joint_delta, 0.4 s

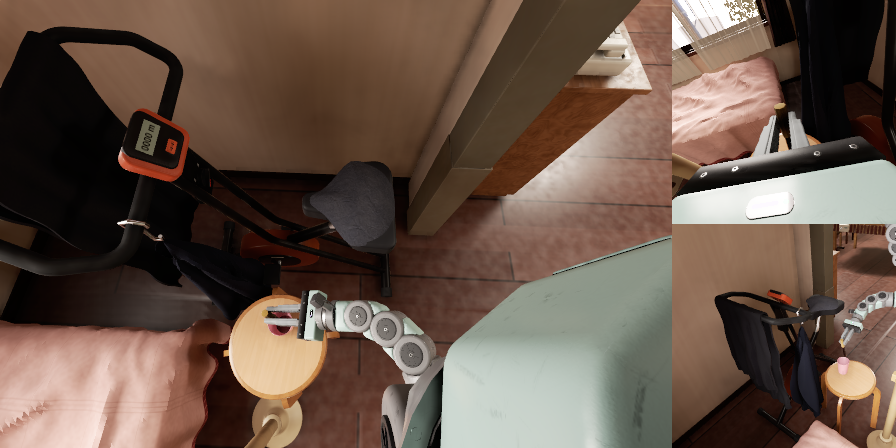R joints 78 -12 16 32 90 -22 -78, 402 -91 697, 90 12 -42, 9 -99 -8, 18. Torso joints 367. Base. Camera 229 -55 1509, 6 -36 -93, -99 -17 0

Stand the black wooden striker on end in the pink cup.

R406507446477442508457482 B500500500
